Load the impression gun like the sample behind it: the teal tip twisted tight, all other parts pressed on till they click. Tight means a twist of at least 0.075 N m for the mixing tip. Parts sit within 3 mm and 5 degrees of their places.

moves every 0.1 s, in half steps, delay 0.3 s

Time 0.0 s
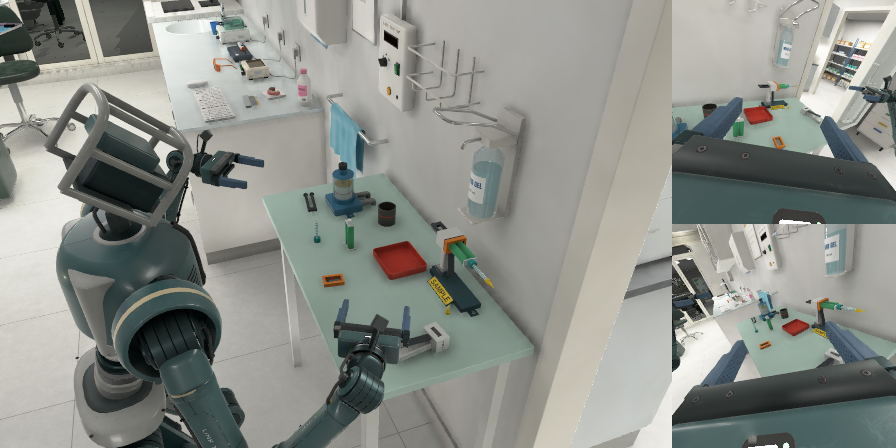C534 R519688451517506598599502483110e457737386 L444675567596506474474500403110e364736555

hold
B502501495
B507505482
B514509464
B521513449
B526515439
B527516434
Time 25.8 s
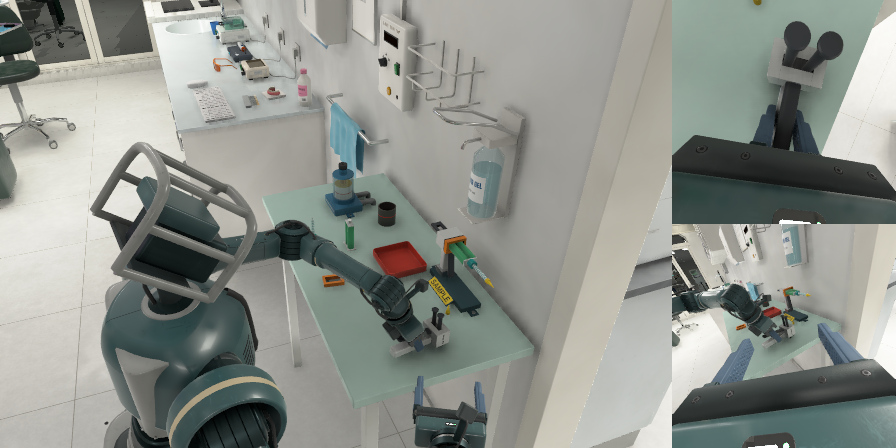C534 R550701415514512598599498486088e490747347 L545742478536591519546501411023e471694520

R480530566476464491500e560474533 L464466492491542495500
R478526566480462492500 L453470489492558490500
R476524568483460495500 L448476488492566485500
R473522568486458498500 L449486491492568479500e425514567
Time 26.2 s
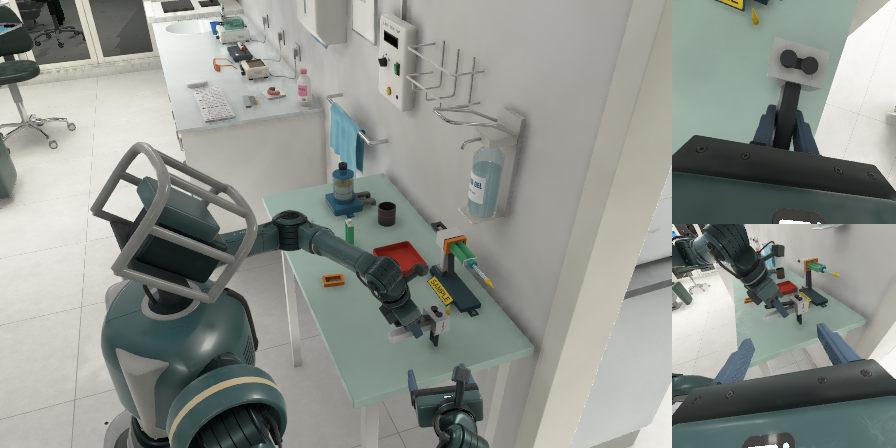C534 R547708428494531595599490510088e501741348 L543731477538591514537499407023e469689523

R472522569489458498500 L450496492493568475500e417522565
R468520568494458500500 L450506495496566469500e413526556
R466518567497458503500 L450516498498562466500
R463516561499462504500 L449524502500556462500
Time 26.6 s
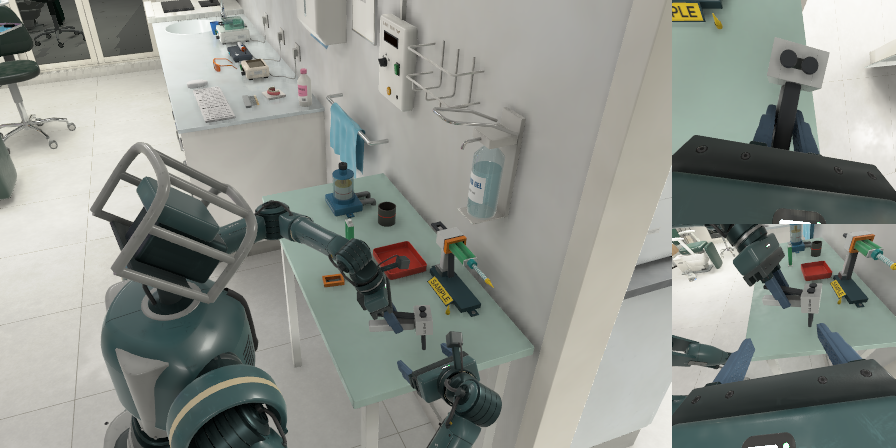C534 R541713443468543584591489540088e513735359 L532726475548587489491492401023e456691537

R463516553500468503500e518482546 L449526505500548465500
R469514537503478503500e510488525 L459522503500534473500
R481510521501488501500 L473512500499520483500
R489506509 L487506499500510492500
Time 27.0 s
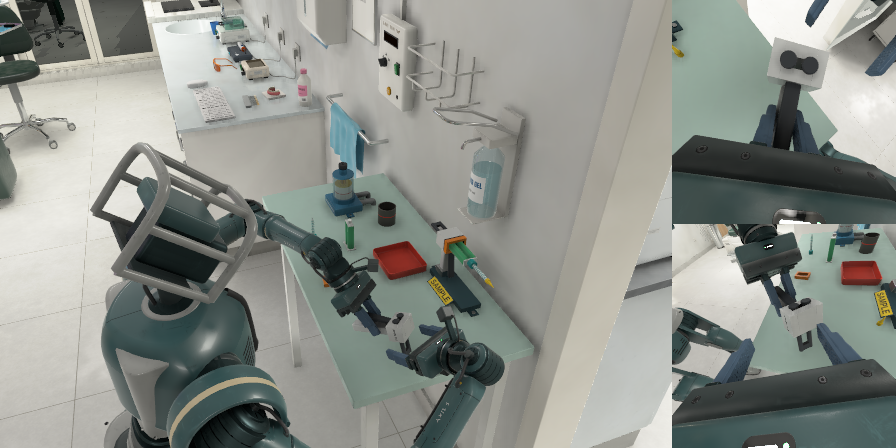C534 R534717457443545569574492567088e519732374 L521729474557573462446498416023e436698548

hold
R500500500
L500498500
hold
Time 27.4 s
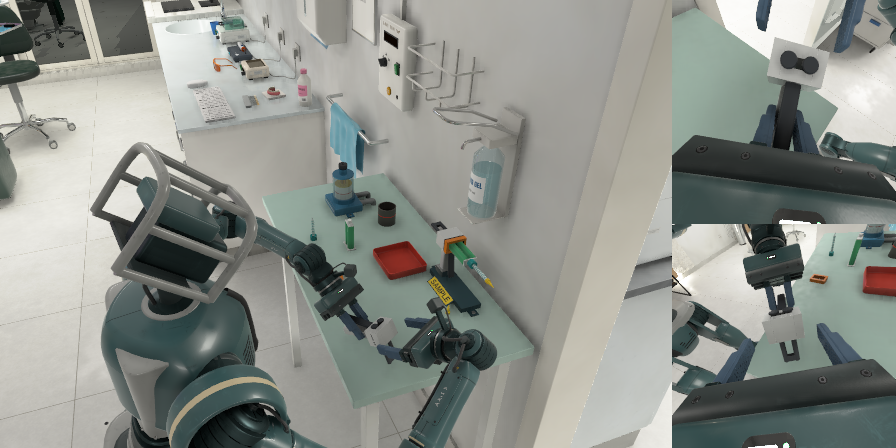C534 R529719463435544562566492575088e520730378 L514732474559565452433506426023e425700551

hold
hold
R489508509500500503500
R475516521502500504500
R461526534502500504500
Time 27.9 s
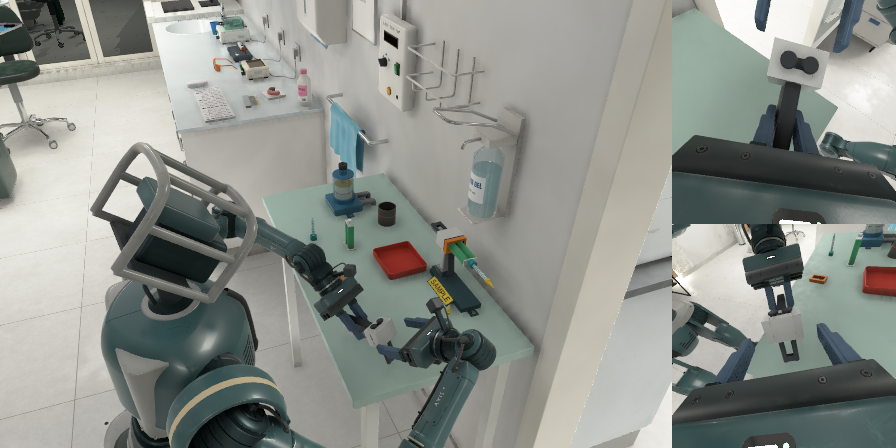C534 R529719463435544562566492574088e520730378 L514732474559565451432506427023e425700551

R454532542
R456528539
R469520528501502501500
R484510515
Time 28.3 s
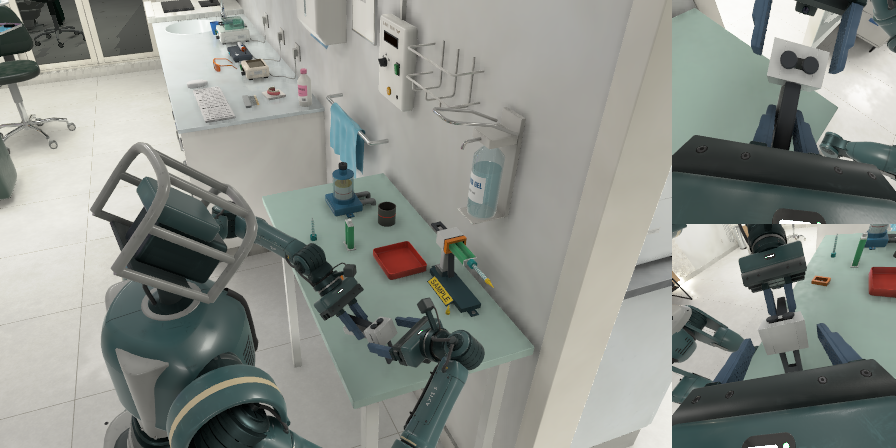C534 R523724468434542563566493574088e518733380 L514732474559565452432506426023e425700551

R496502504500500500500
hold
R501500499500500500460
R500500500500500500460
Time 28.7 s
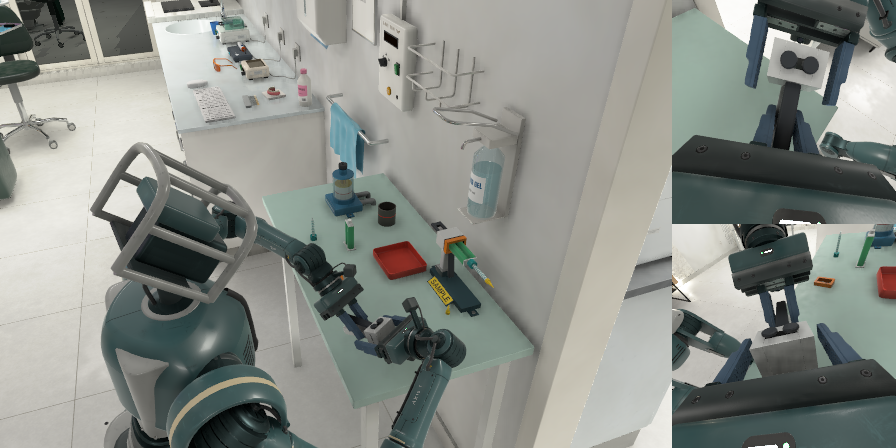C534 R517727473435541563567493574088e514736382 L514732474559565452432506427023e425700551

R500500500500500500460
R500500500500500500460
R500500500500500500460
R499500499500500500460
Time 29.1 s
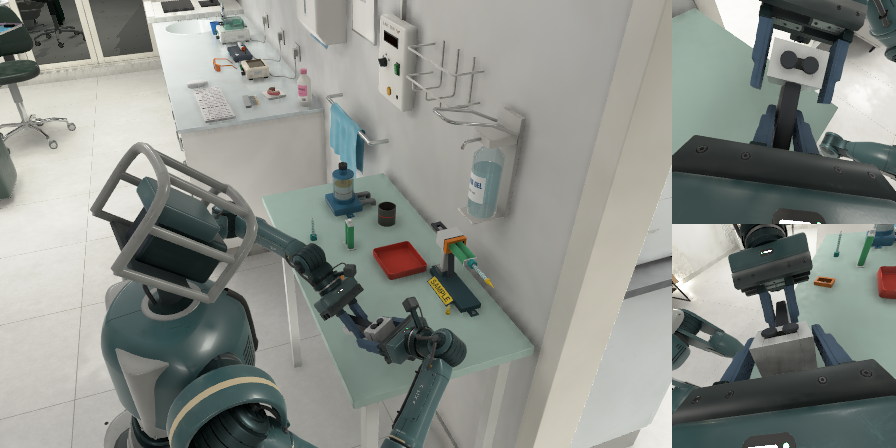C534 R518727473435542563567493574071e515736382 L514732474559565452432506427023e425700551

R499500499500500500490
R499500499500500500490
R499500499500500500490
hold
hold
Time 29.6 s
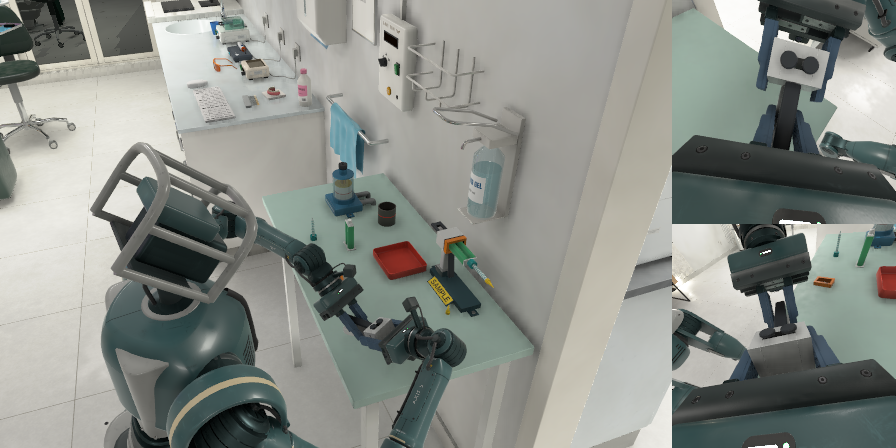C534 R518727473435542563567493574058e515736382 L514732474559565451432506427023e425700551

hold
hold
L503500503500498500523
hold
R500500500
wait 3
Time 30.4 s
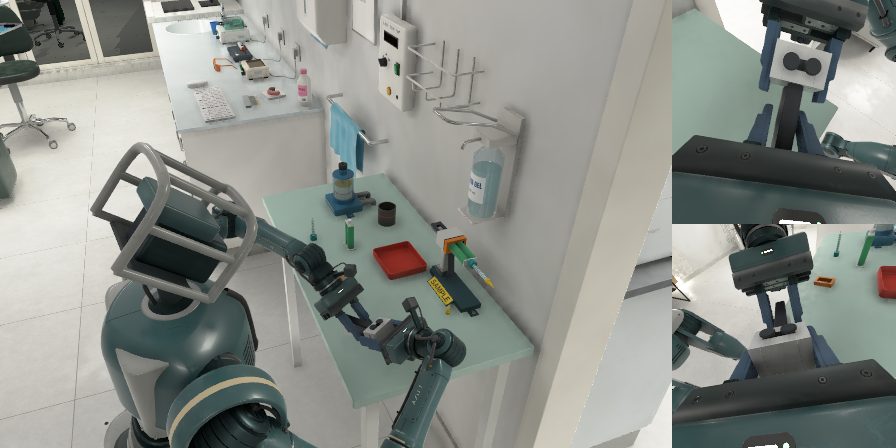C534 R517727473435542563567493574058e514736382 L515732475559565452432506427036e425700551

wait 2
L489490506
L478478515
L474464520
L474450517500500500466
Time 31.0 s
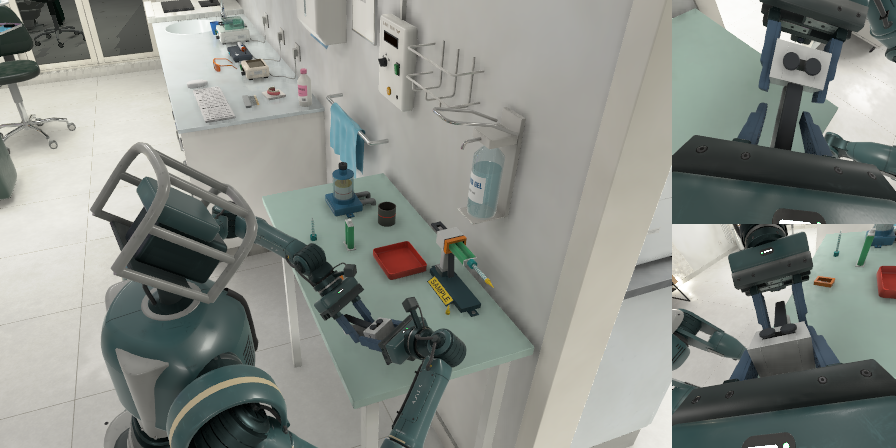C534 R518727473435542563567493574058e515736382 L514732475559565452433506426046e425700551

L478422510
L483400501
L495402493500502500500e512456505
L512422487499502499500e528462499
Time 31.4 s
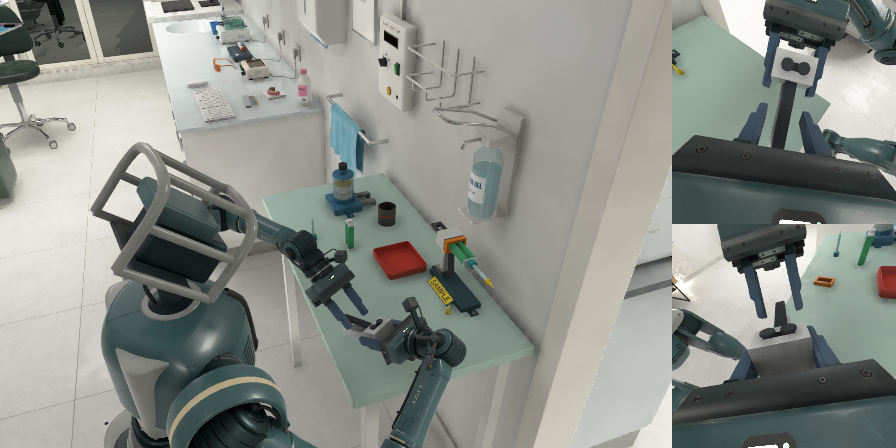C534 R518727473435542563567493574058e515736382 L509723478559565452433506426041e419696553

L529460477e546482491
L541496467497502500500
L548532460
L546554458
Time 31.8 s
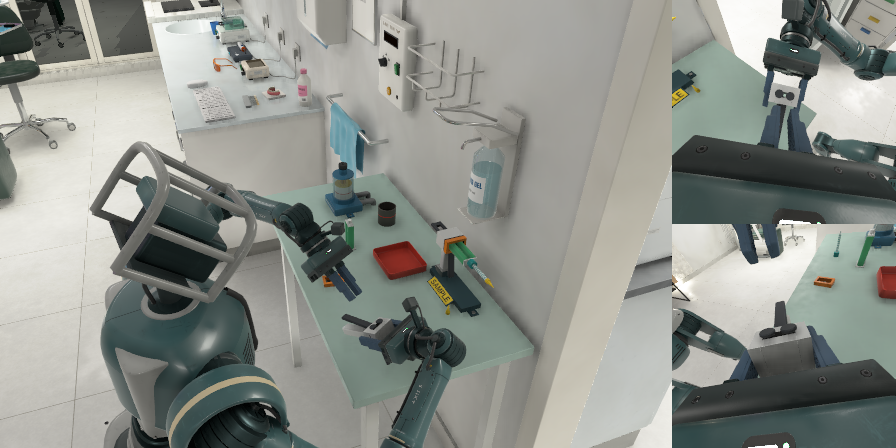C534 R517727473435542563567493574058e514736382 L509705477559564451432507427012e422687554

L532552467
L518536484
L507518495
hold
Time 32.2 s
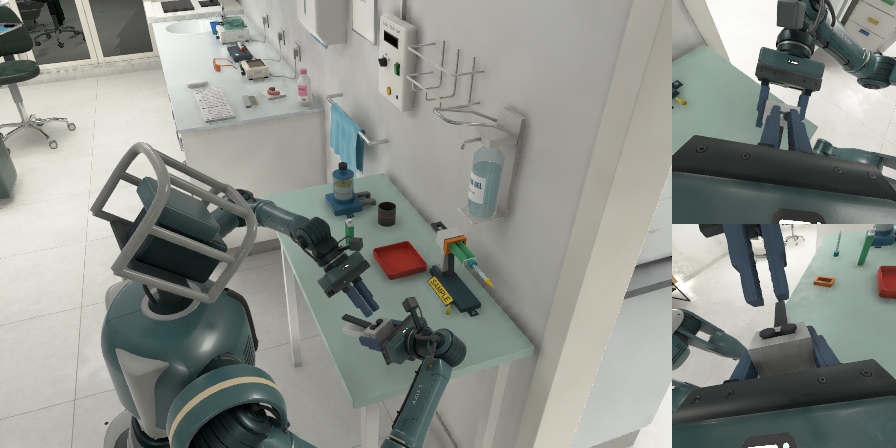C534 R518727473435542563567493574058e515736382 L519712468558564450432506427012e434691550

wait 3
R499494501 L503510497
R494486503 L507518495
R492480506 L508522494
R489474509 L508526494
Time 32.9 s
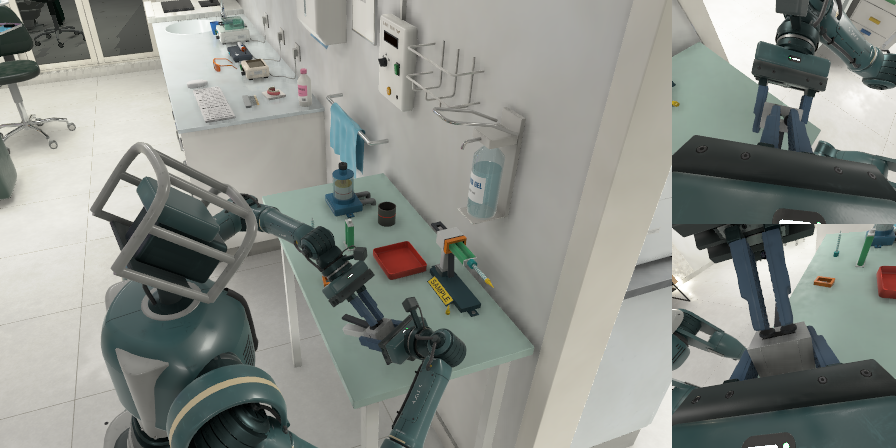C534 R518727473435542563567493574058e515736382 L520715467559564450432506427012e436693549

R486472509 L510530492
R485470511 L508532491
hold
R485472511
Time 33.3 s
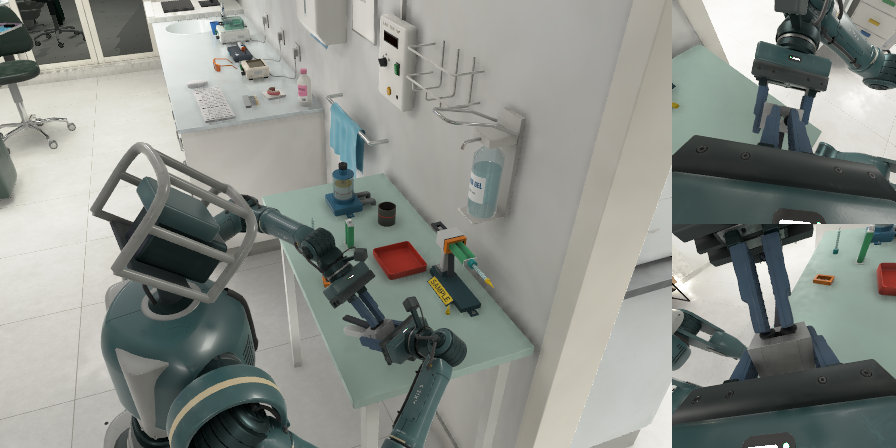C534 R518727473435543563568495573058e515736382 L521716467559563450432506427012e436694548

R489478509 L505526494
R490484508 L503518497
R495492506 L500504500
R499498501 L494492503
L490480505
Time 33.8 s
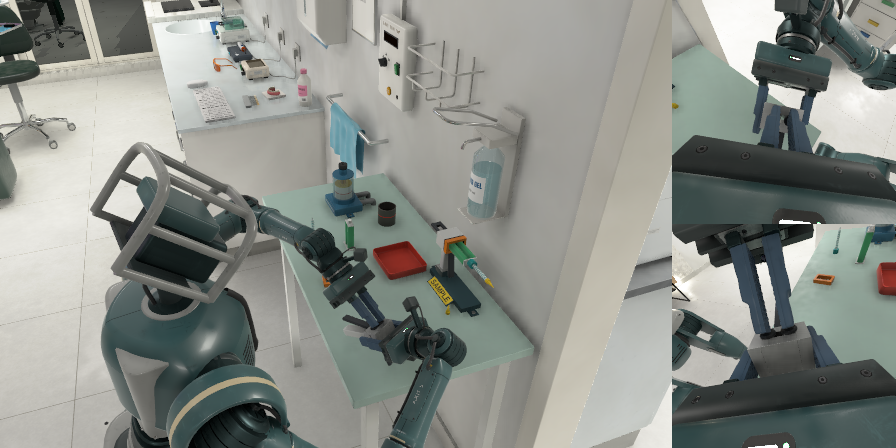C534 R518727473435543563568494573058e515736382 L521716467559563449432506427012e436694548

R501502499 L489472506
L493480505
L497490503
hold
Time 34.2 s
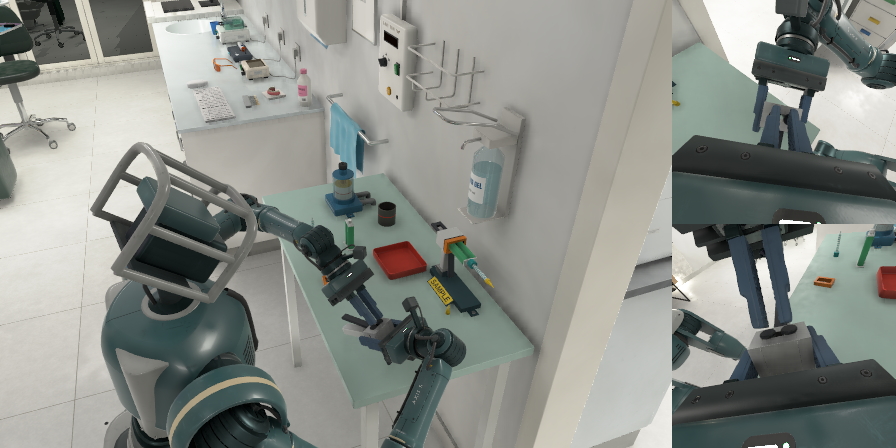C534 R518727473435542563567493574058e515736382 L519714467559564450432506427012e436693549

hold
hold
L498502511
L496506526499498501500
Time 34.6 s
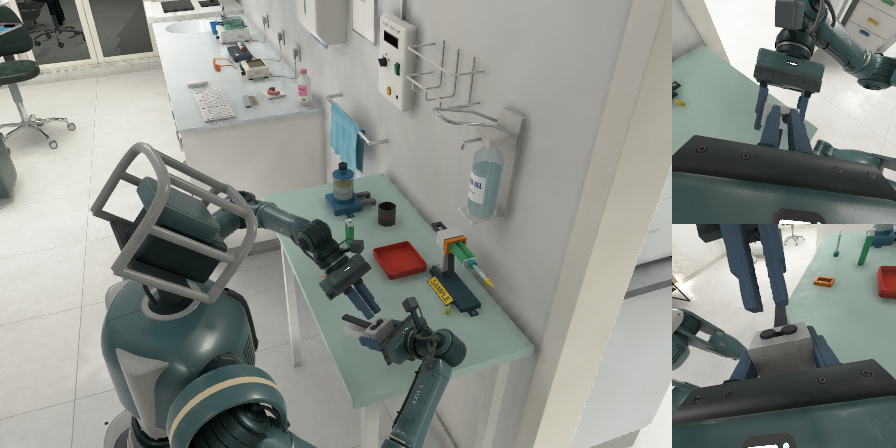C534 R518727473435542563567493574058e515736382 L518711468559564450432506427012e435691549

L495510544496494504500e468494511
L493514561496490510540
L488514587498482517540
L484516607500476524540
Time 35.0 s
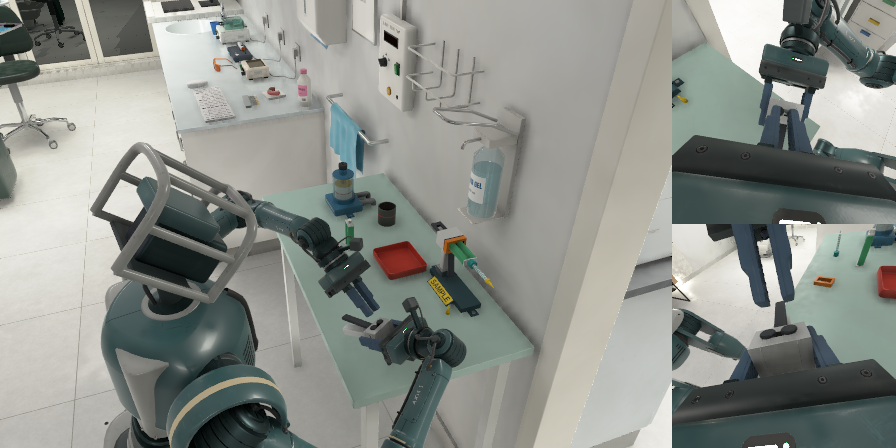C534 R518727473435542563567493574058e515736382 L518712472559564450432505426012e433692550

L483514620500470527540
L482510621500468527532
L482508624503468527500
L482508624505468524500
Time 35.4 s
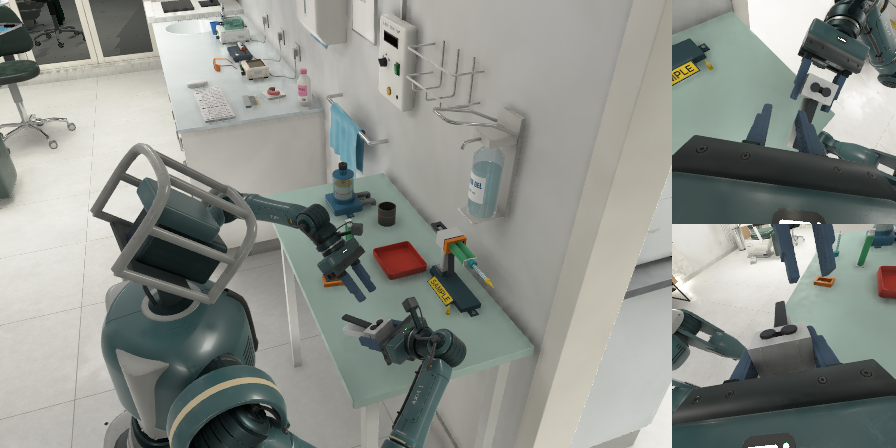C534 R518727473435542563567493574058e515736382 L515715491556571458444495417038e423690553

L483506623505468521500e472480504
L482506624505468521500
L482506627507468520500
L483508625506468517500
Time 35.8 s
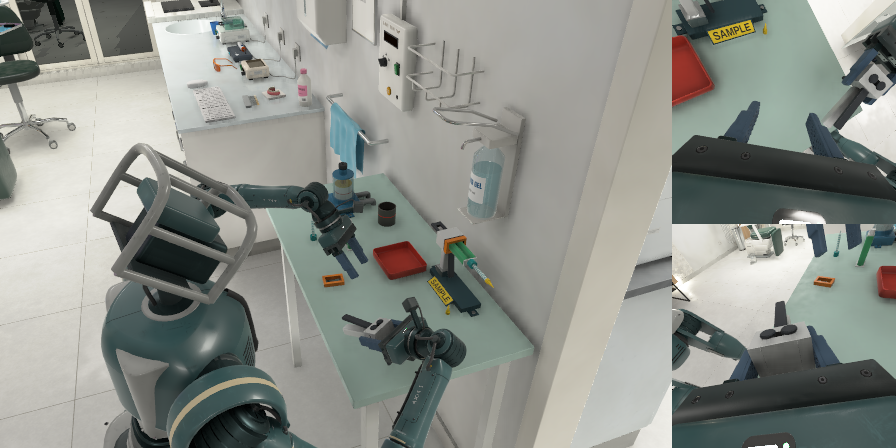C534 R518727473435542563567493574058e515736382 L512717518550582472467489406066e414687555

L483510625508470515500
L483510625509470514500
L485512627508470512500
L485514624509472511500
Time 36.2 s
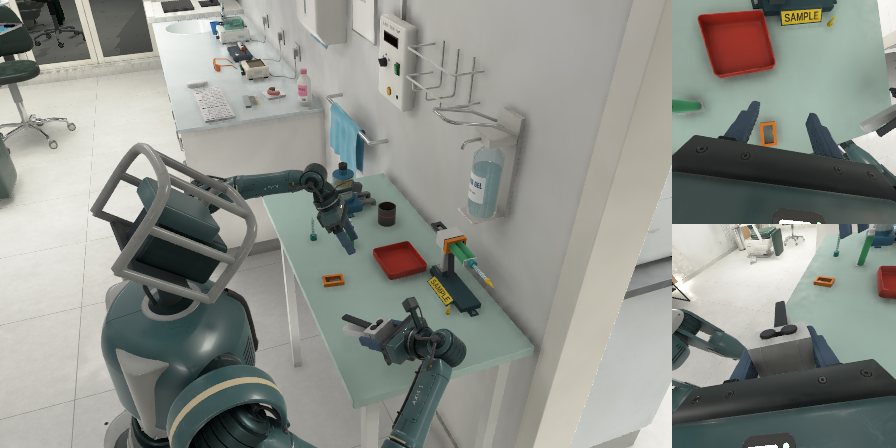C534 R518727473435542563567493574058e515736382 L509718545544589487492490401066e411684555

L488516614509474508500
L492516598507476507500
L495516571506482505500
L498512541506488503500
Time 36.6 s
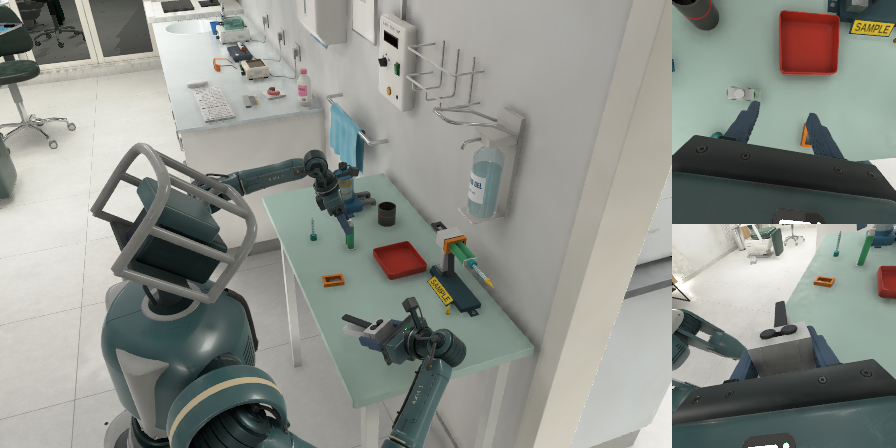C534 R518727473435542563567493574058e515736382 L506721572537593501513495401066e412684555

L501506517
hold
hold
hold
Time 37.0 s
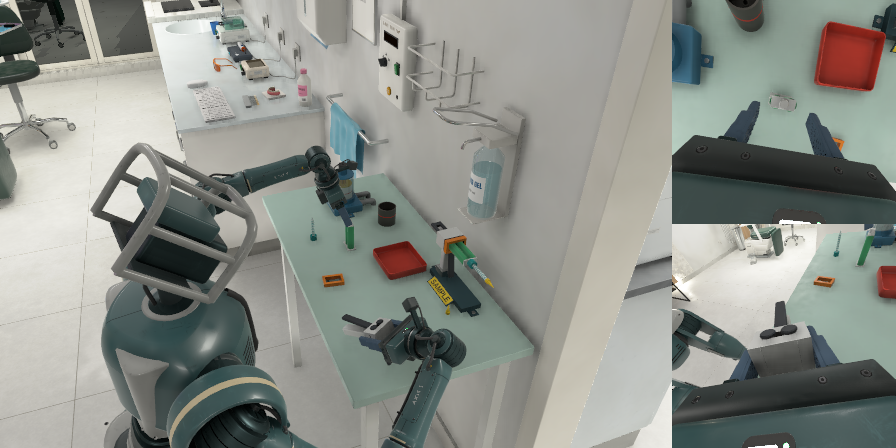C534 R518727473435542563567493574058e515736382 L505724585534594508525500403066e416684555

hold
L504514501
L510530501e508502500
L517550502501500501500
L521558503
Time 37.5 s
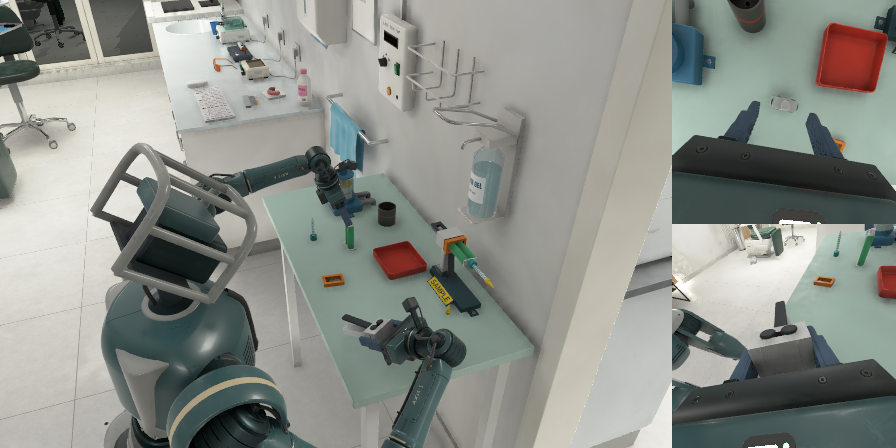C534 R518727473435542563567493574058e515736382 L505724585534594509525500403066e416684555

L519554503
L513536504
L506518503
hold
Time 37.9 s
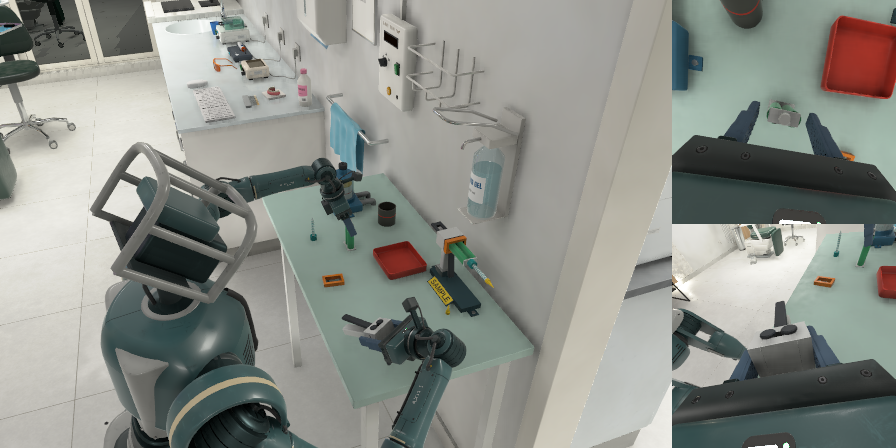C534 R518727473435542563567493574058e515736382 L509735586533594509525501403066e419686554

L500500500
L500498500500500500460
L500500500500500500460
L500500500500500500460
L500500500500500500460
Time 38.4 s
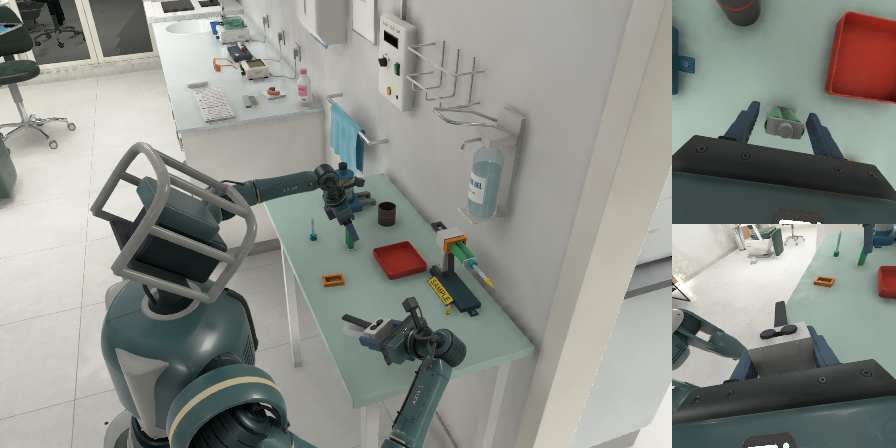C534 R518727473435542563567493574058e515736382 L510738586533594509525501403066e421688554

L500500500500500500460
L500500500500500500490
L500500500500500500490
L500500500500500500490
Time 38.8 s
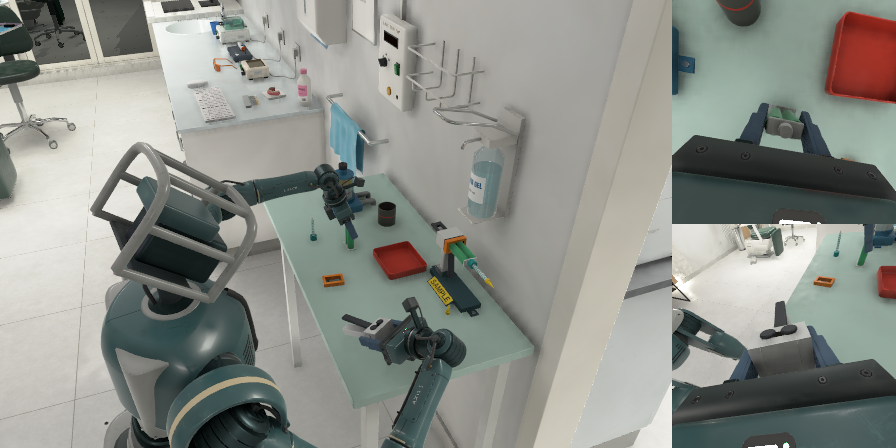C534 R518727473435542563567493574058e515736382 L510738587533594509525501403043e421688554

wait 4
L500486500
L498472496
L498456479
L495448458
L494450435501506501500
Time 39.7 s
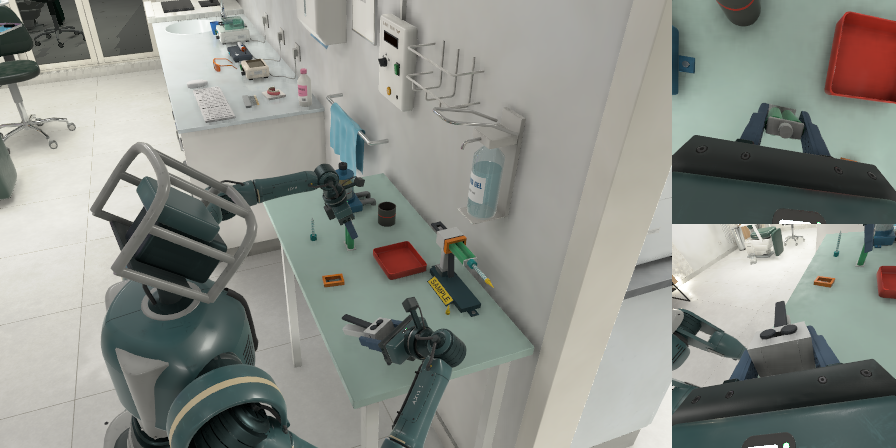C534 R518727473435542563567493574058e515736382 L510738587533594509525501403042e421688554

L495456417504512501500
L497464405503518500500
L501468398501522499500
L506472389497528497500
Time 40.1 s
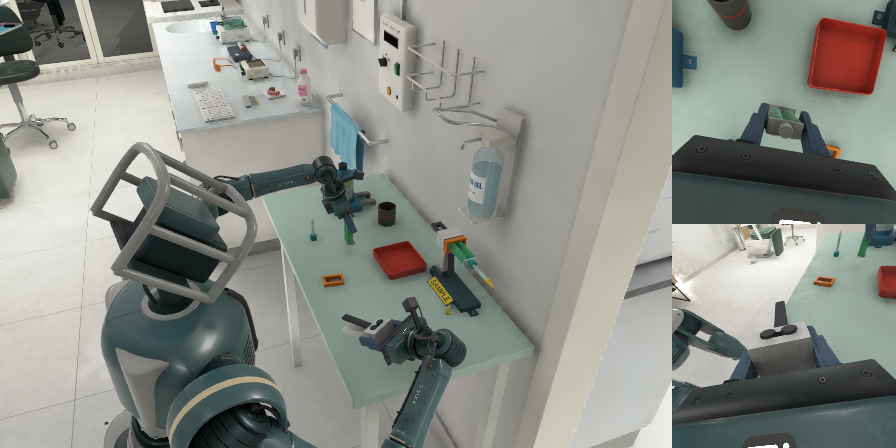C534 R518727473435542563567493574058e515736382 L509728578533594509524501403042e418685555

L509472381496532496500
L513470376494534492500
L514470375491536489500e511494499
L515472376490538488500e515496498
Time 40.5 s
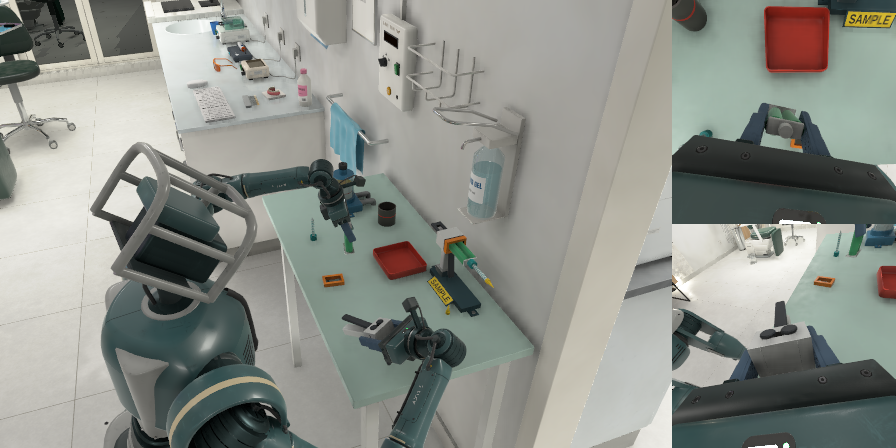C534 R518727473435542563567493574058e515736382 L508721556535593506508503400042e415683555

L516472379491536486500e521496498
L515472376491536483500
L515470376491536481500
L514470378492534479500
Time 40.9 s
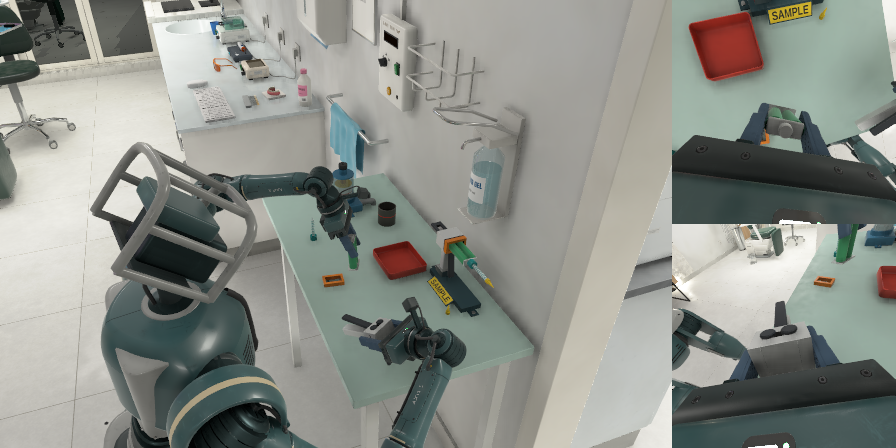C534 R518727473435542563567493574058e515736382 L511715530541591491482498402042e417682555

L511470378492534479500
L508472378493532478500
L509474381493530475500
L506480395495526479500e542502487
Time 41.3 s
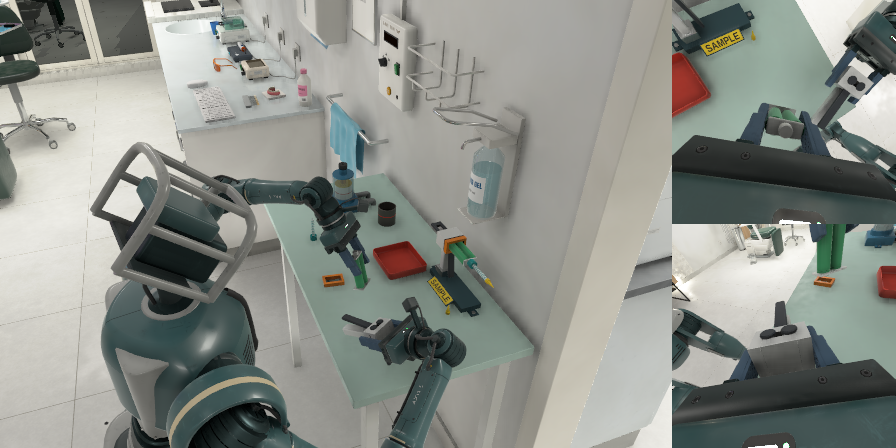C534 R518727473435542563567493574058e515736382 L514709504548583474457497410042e423683554

Re497502506 L505490415496522483500e535500488
L505498445499514489500
L504504469501508493500
L502508489
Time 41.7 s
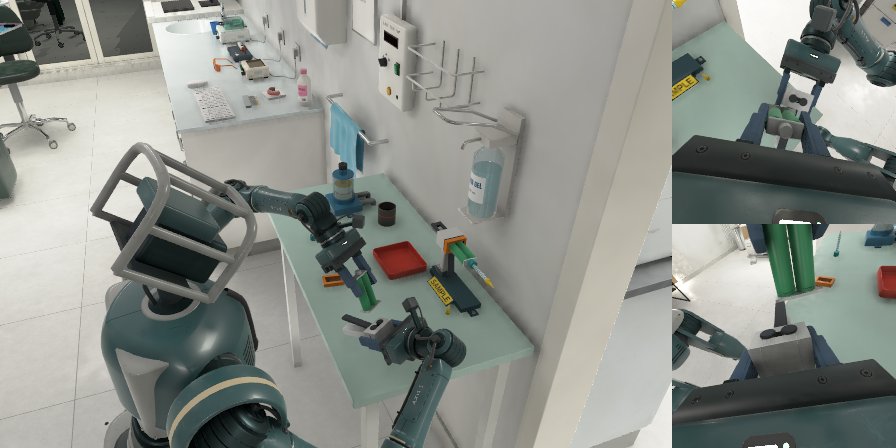C534 R518727473435542563567493574058e515737382 L515704479554574459437502422042e432684551

hold
hold
hold
hold
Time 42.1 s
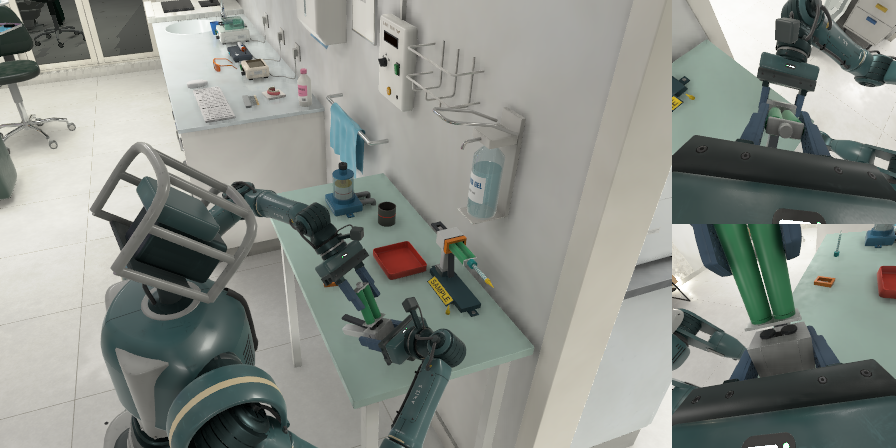C534 R518727473435542563567493574058e514736382 L516704470554571455432505427042e437684549

L501506499500500497500
L504512498
L506516497
L506514497
L504508498
hold
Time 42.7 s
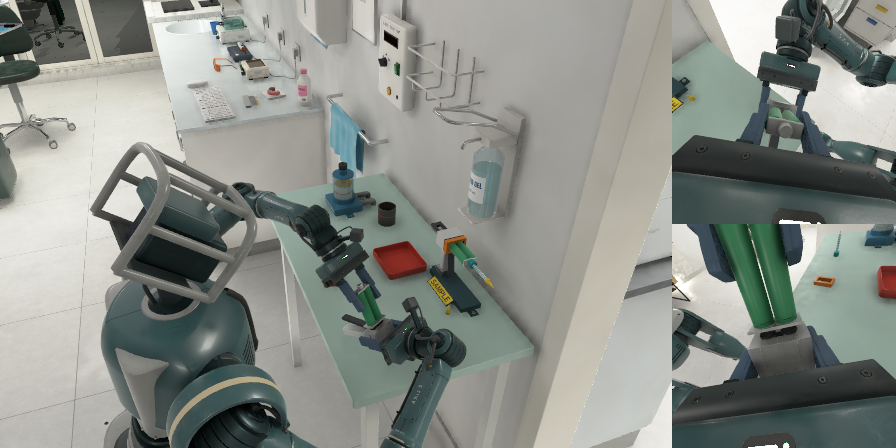C534 R518727473435542563567493574058e514736382 L516705470555570455432506427042e436685549

L500502500
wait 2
R496490502 L503510497
R493482505 L507518495
R490474508 L508524494
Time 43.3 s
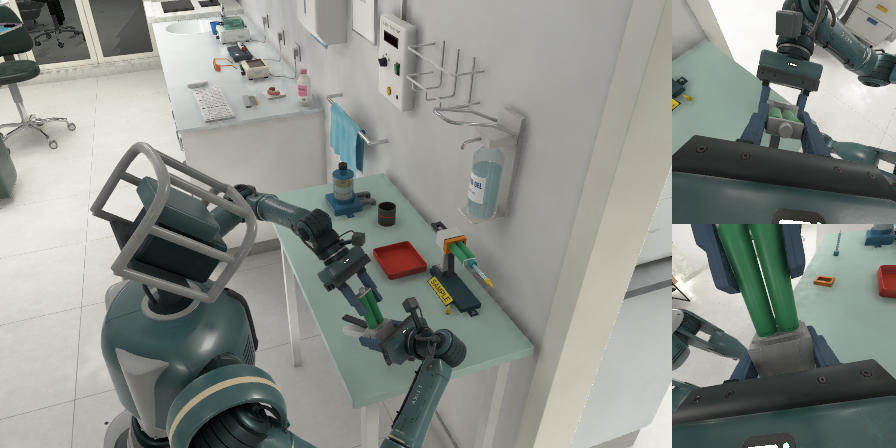C534 R518727473435542563567493574058e514736382 L517707470555570454432506427042e437686549

R486468509 L510530492
hold
hold
R489480509 L506524497
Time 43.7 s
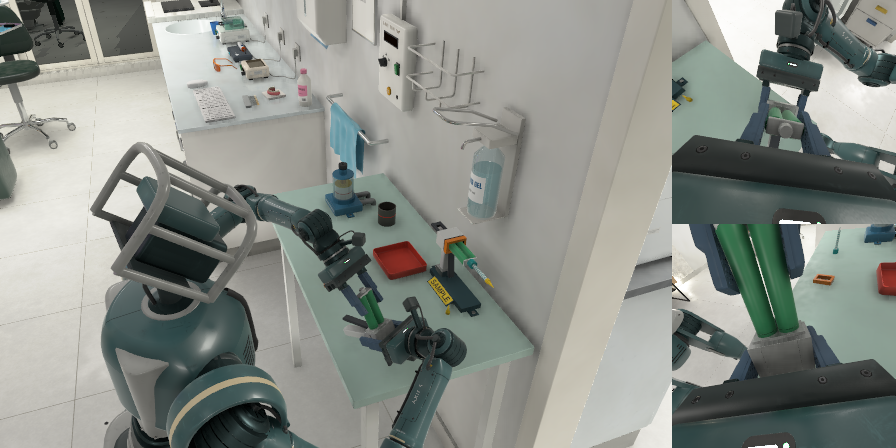C534 R518727473435543563568494573058e514736382 L517707469556569454432506427042e437687549

R492488506 L503514500
R497494503 L500504500503498500500
R500498500 L497496500
R501500499 L497494503
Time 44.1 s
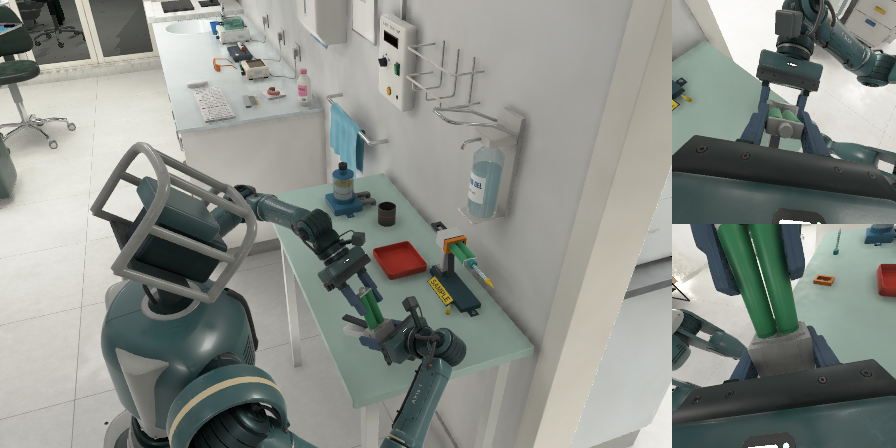C534 R518727473435542563568494574058e514736382 L517707470555569454432506427042e437687549

hold
L499496501
hold
hold
L499498501500500500524
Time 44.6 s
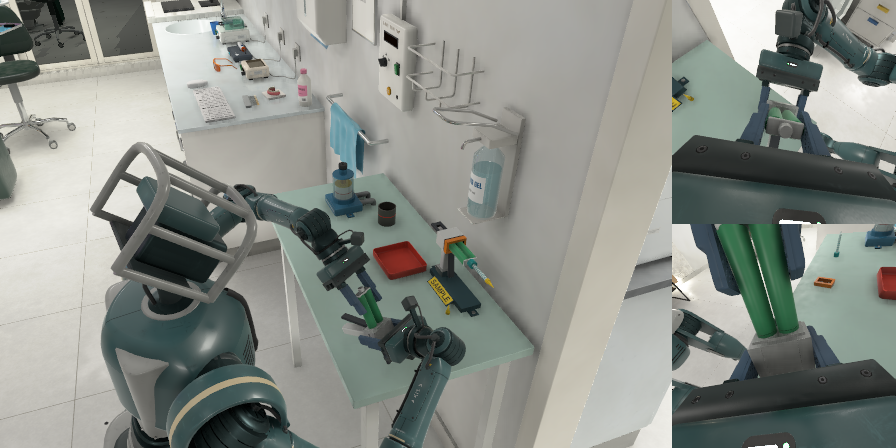C534 R517727474435542563567493574058e514736382 L517707470556570455432507427042e437686549

hold
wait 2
L500498500
hold
hold
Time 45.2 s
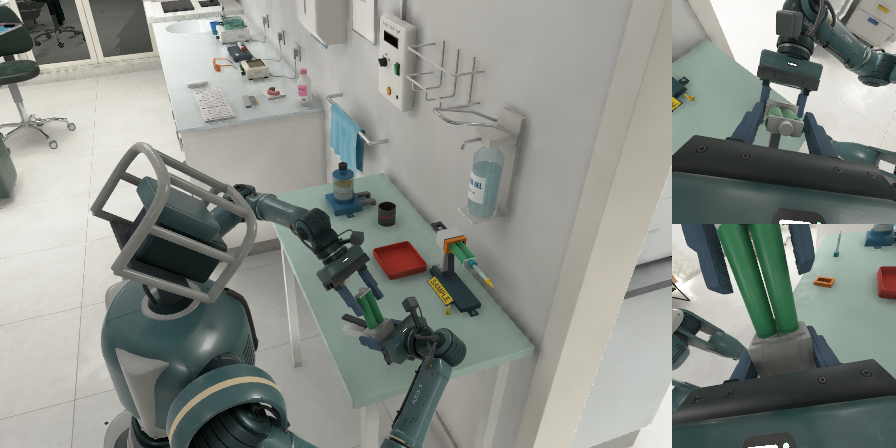C534 R518727473435542563567493574058e514736382 L517706470556570455432507427060e436686549

R500500500
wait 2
L493492505
L486486509
L481490515500498503500
L478502518502496507500
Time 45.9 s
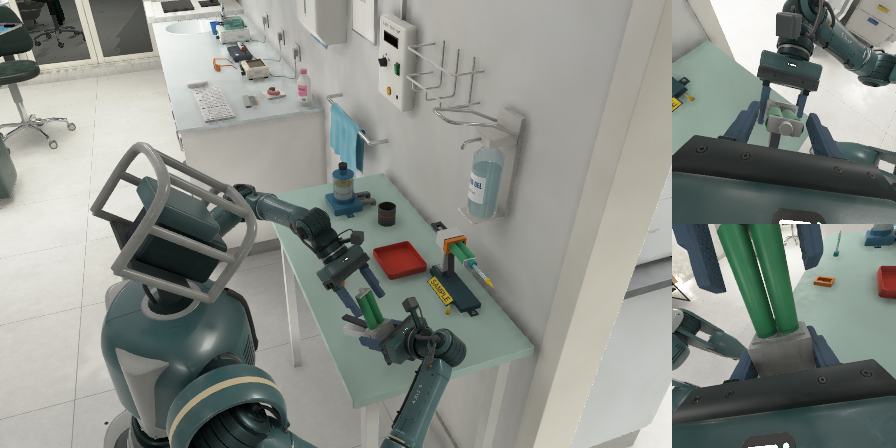C534 R518727473435542563567493574058e514736382 L517706470556570455432507427066e437686549

L466512528501486514500
L452520543500474524512
L446528559499460534500
L447534570498450541500
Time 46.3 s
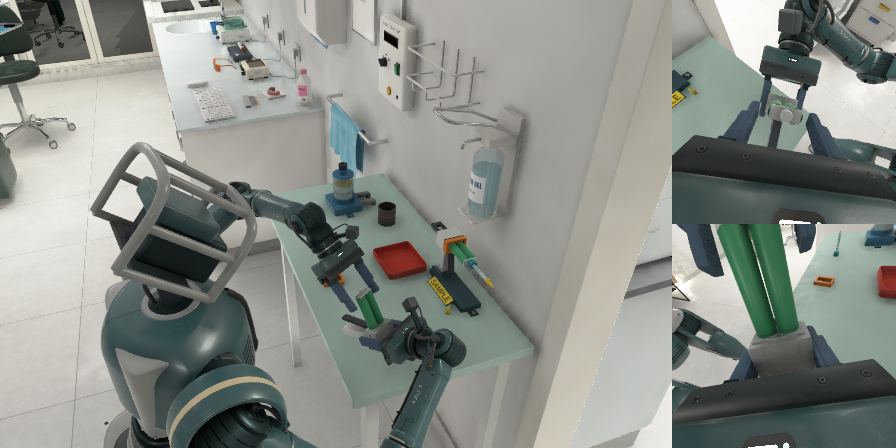C534 R518727473435542563567493574058e514736382 L513705473555571456433505426066e433685551

L454538574498442541500e464484510
L461538573499438540500
L469538572503434535500
L478536572506432532500
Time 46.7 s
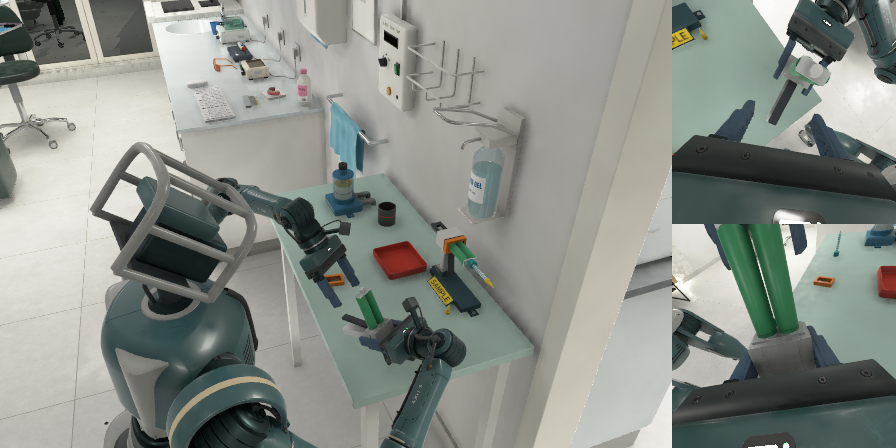C534 R518727473435542563567493574058e514736382 L502710485547583470457492410078e424683553

L485536570507428528500
L489536568508428524500
L495536568511426521500
L499534567513426515500e521498495
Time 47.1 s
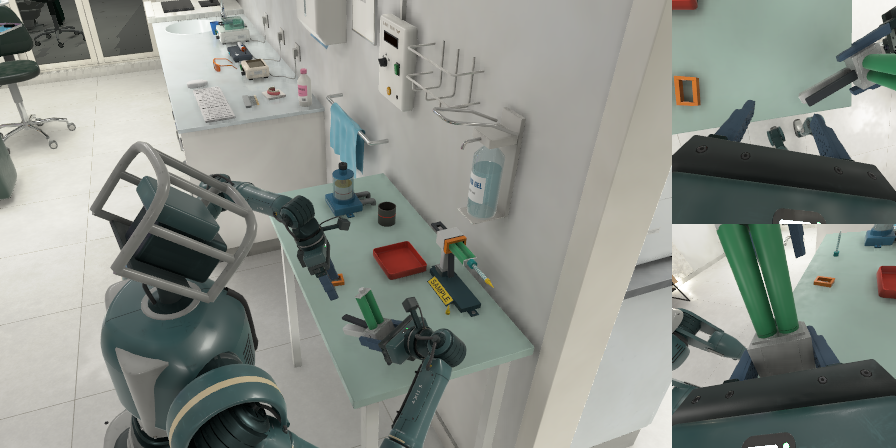C534 R518727473435542563567493574058e514736382 L496718501534594491506488401078e421681554

L500534565517426511500e525494493
L502532564520424508500e529504494
L503532562521424503500e529508492
L503534562524426497500
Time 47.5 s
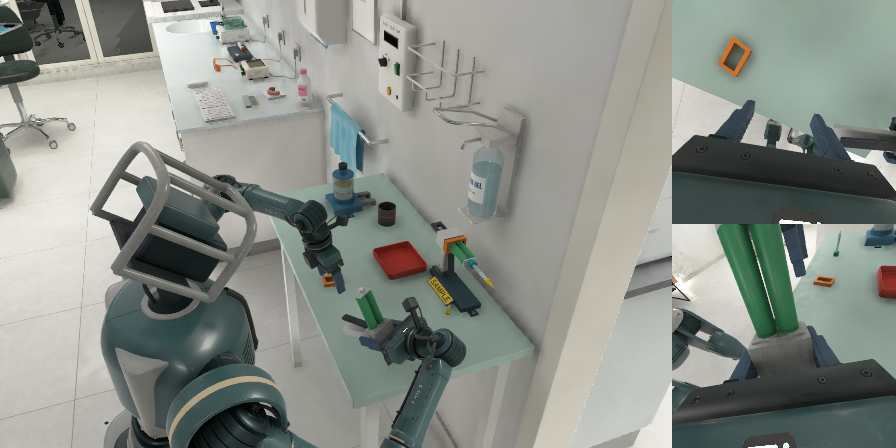C534 R518727473435542563567493574058e514736382 L495726515518598512558499419078e424681553

L501534561527428492500
L501532555526430489500
L499528545522440488500
L497522533516454488500
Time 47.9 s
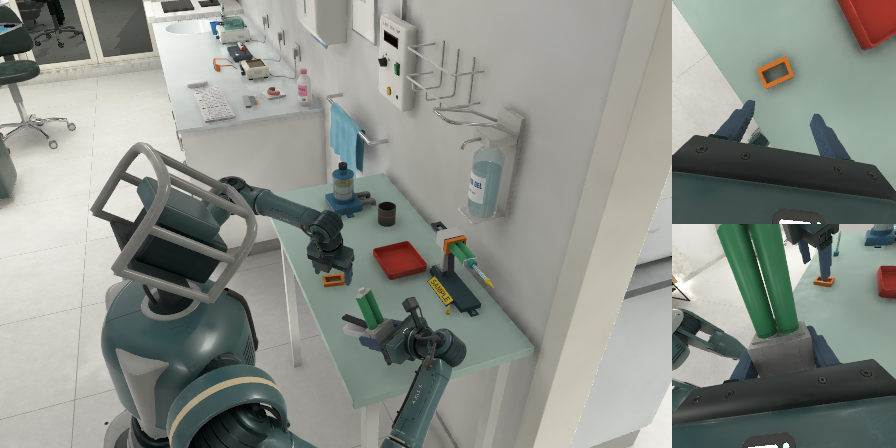C534 R518727473435542563567493574058e514736382 L495733529503594534592510463078e430682552

L497514521509470490500
L499508510504482493500
L499504504501492496500
hold
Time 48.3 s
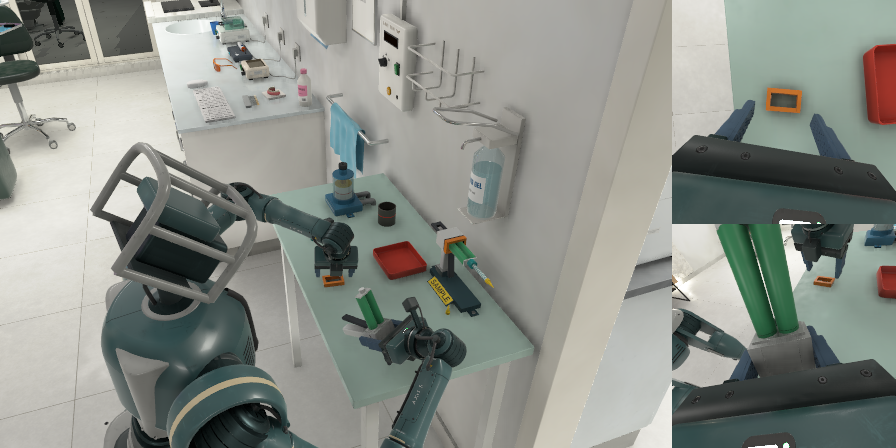C534 R518727473435542563567493574058e514736382 L495739539493588547600504508078e434686550

hold
hold
hold
L500506503
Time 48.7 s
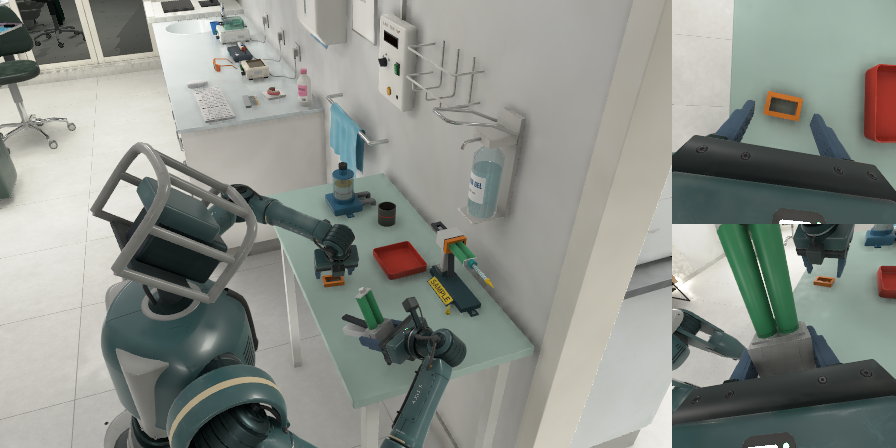C534 R518727473435542563567493574058e514736382 L495740541492587548599500516078e433687551

L499514507
L496528516501500499500
L495536520
L497534519
L498524511
